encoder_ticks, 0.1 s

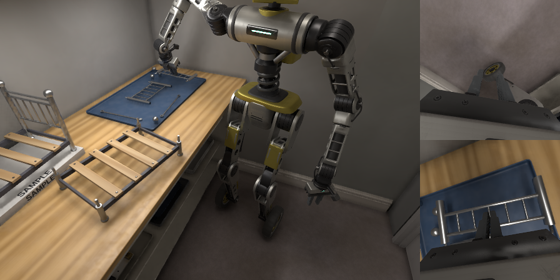R joints 55 121 -114 103 -100 58 -24, -34 -601 875, -47 -9 -88, -18 98 -1, 4. L joints -33 18 -2 64 -153 32 -146, 49 350 512, 0 0 -100, 71 -71 0, 30. Torso joints 469. Base. Camera 906 397 1430, -62 -48 -62, -62 79 0
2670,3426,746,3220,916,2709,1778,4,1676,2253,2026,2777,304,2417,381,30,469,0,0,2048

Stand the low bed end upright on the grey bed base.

2675,3415,827,3291,921,2770,1852,0,1677,2252,2026,2776,304,2417,381,30,469,0,0,2048
